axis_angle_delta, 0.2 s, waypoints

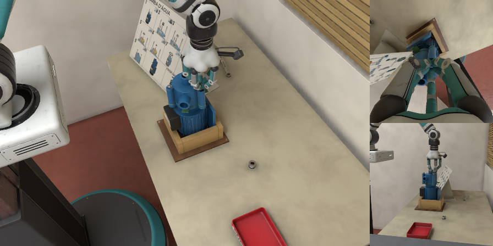R 550 5 289, -3 6 -100, -99 -12 2, 8, tips 0 -12 147, 12 -4 147, 7 10 147, -7 10 147, -12 -4 147. Base. Camera 305 -639 973, 17 60 -78, 93 -36 -8

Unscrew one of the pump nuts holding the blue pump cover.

position: 0.0 0.0 -0.8; rotation: 0.03 -0.03 1.00 6.5; gripper: 0.6; thumb: 0.0 0.1 -0.1; index: -0.1 0.0 0.0; middle: 0.0 -0.1 -0.1; ring: 0.0 -0.1 0.0; little: 0.1 0.0 -0.1
base: 0.0 0.0 0.0
